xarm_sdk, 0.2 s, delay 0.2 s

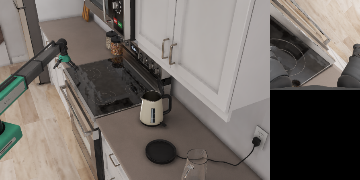R 962 76 57, 0 0 -100, 0 100 0, 126, tips 18 -101 127, 18 102 129, -18 102 129, -18 -102 129. Camera -782 -1105 1230, 79 26 -56, 32 -95 0
arm.set_servo_cartesian([962.1, 76.1, 57.0, -180.0, 0.0, -180.0])
arm.set_gripper_position(850)
arm.move_thumb(18.4, -101.2, 127.2)
arm.move_index(18.4, 102.1, 128.9)
arm.move_middle(-18.4, 102.1, 128.9)
arm.move_ring(-18.4, -102.1, 128.9)

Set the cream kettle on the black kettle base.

arm.set_servo_cartesian([952.0, 32.7, 58.9, -180.4, 7.6, -191.2])
arm.move_thumb(18.4, -94.9, 132.0)
arm.move_index(18.4, 93.9, 134.4)
arm.move_middle(-18.4, 93.9, 134.4)
arm.move_ring(-18.4, -93.9, 134.4)
